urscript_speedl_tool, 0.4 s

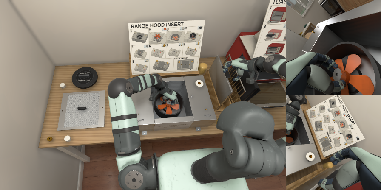R 426 656 478, 0 100 1, -51 -1 86, 48, tips 12 9 105, 20 69 106, 5 70 105, -8 34 55. L 165 901 453, 0 100 0, -97 0 23, 30, tips 13 -17 104, 20 -61 105, 5 -60 105, -8 -34 55. Base. Camera 975, 1 87 49, 100 -1 0

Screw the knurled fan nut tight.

speedl(in_tool([-0.001, 0.000, 0.000, 0.00, 0.00, 0.00]), a=5) # right
rq_move(103) # right
set_thumb([0.000, 0.000, 0.000]) # right
set_index([0.000, 0.000, 0.000]) # right
set_middle([0.000, 0.000, 0.000]) # right
set_ring([0.000, 0.000, 0.000]) # right
speedl(in_tool([-0.001, 0.000, 0.000, 0.00, 0.01, 0.03]), a=5) # left
rq_move(186) # left
set_thumb([0.000, -0.013, 0.000]) # left
set_index([0.000, 0.008, 0.000]) # left
set_middle([0.000, -0.001, 0.000]) # left
set_ring([0.000, 0.000, 0.000]) # left
set_base([0.000, 0.000, 0.000])
